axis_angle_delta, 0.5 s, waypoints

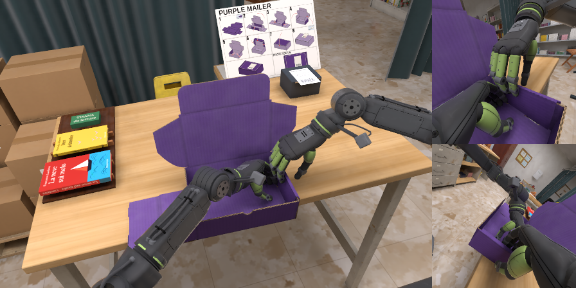R 471 18 873, 0 14 -99, 1 99 14, 29, tips 15 25 125, 21 70 126, 4 69 126, -13 69 122, -27 71 109. L 487 62 823, -12 -52 -84, -82 54 -22, 34, tips 15 -23 124, 21 -73 125, 4 -72 125, -12 -72 122, -28 -74 109. Base. Camera -28 311 1461, 75 -16 -64, -26 -96 -6

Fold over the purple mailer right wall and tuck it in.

right position: 0.1 -0.1 2.1; rotation: -0.74 0.36 -0.57 0.2; gripper: 2.6; thumb: 0.0 0.0 0.0; index: 0.0 -0.4 0.0; middle: 0.0 -0.1 0.0; ring: 0.0 0.0 0.0; little: 0.0 0.0 0.0
left position: -0.2 0.0 -0.6; rotation: 0.70 0.11 -0.71 0.5; gripper: 5.0; thumb: -0.9 1.4 0.1; index: 0.0 -0.3 0.1; middle: 0.0 0.0 0.0; ring: 0.0 0.0 0.0; little: 0.0 0.0 0.0
base: 0.0 0.0 0.0
